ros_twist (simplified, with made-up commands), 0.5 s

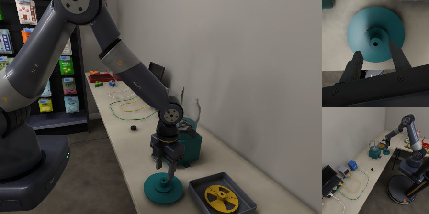R 519 3 84, 0 1 -100, 57 -82 -1, 50. Camera 439 -480 518, 10 92 -39, 99 -9 5

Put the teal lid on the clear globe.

twist: {linear: {x: 0.001, y: 0.000, z: -0.077}, angular: {x: 0.00, y: 0.00, z: 0.00}}
gripper: {position: 0.050}
